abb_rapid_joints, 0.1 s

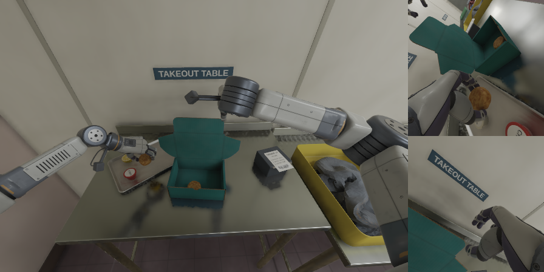R joints 88 32 -74 113 33 -95 76, 610 -90 339, 42 -5 -91, 90 -9 42, 46, tips 15 16 124, 24 77 126, 7 77 125, -10 40 66, -22 39 60. L joints 59 54 -63 89 99 -53 -66, 610 235 110, 33 -4 -94, -15 99 -9, 49, tips 15 -14 125, 24 -79 126, 6 -79 125, -10 -42 58, -22 -41 52. Torso joints 793. Camera 135 -3 615, 77 -3 -64, -4 -100 0
T_ROB_R: MoveAbsJ [88.0,32.2,-73.5,113.5,32.5,-95.0,75.5], vmax, fine, tool0;
T_ROB_R: g_MoveTo 46.5;
T_ROB_R: Set_thumb [14.8,15.7,124.0];
T_ROB_R: Set_index [24.0,77.1,125.5];
T_ROB_R: Set_middle [6.6,77.3,125.1];
T_ROB_R: Set_ring [-10.0,40.2,65.9];
T_ROB_R: Set_little [-21.6,38.8,59.5];
T_ROB_L: MoveAbsJ [59.0,54.3,-62.8,88.7,99.4,-52.6,-66.1], vmax, fine, tool0;
T_ROB_L: g_MoveTo 49.4;
T_ROB_L: Set_thumb [14.7,-14.2,124.7];
T_ROB_L: Set_index [23.8,-78.8,125.5];
T_ROB_L: Set_middle [6.3,-78.5,125.1];
T_ROB_L: Set_ring [-9.8,-41.6,57.7];
T_ROB_L: Set_little [-21.9,-41.1,52.2];
Set_torso [793.0];

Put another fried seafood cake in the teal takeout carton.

T_ROB_R: MoveAbsJ [88.0,32.2,-73.5,113.4,32.5,-94.8,75.5], vmax, fine, tool0;
T_ROB_R: g_MoveTo 46.0;
T_ROB_R: Set_thumb [14.9,16.5,124.1];
T_ROB_R: Set_index [23.9,76.8,125.2];
T_ROB_R: Set_middle [6.5,77.1,125.0];
T_ROB_R: Set_ring [-10.1,40.2,65.2];
T_ROB_R: Set_little [-21.1,38.8,59.0];
T_ROB_L: MoveAbsJ [59.2,53.7,-63.4,95.6,97.9,-53.4,-63.9], vmax, fine, tool0;
T_ROB_L: g_MoveTo 33.7;
T_ROB_L: Set_thumb [14.8,-22.0,123.7];
T_ROB_L: Set_index [23.7,-75.2,125.5];
T_ROB_L: Set_middle [6.1,-74.8,124.3];
T_ROB_L: Set_ring [-9.9,-41.5,57.8];
T_ROB_L: Set_little [-21.3,-40.2,52.7];
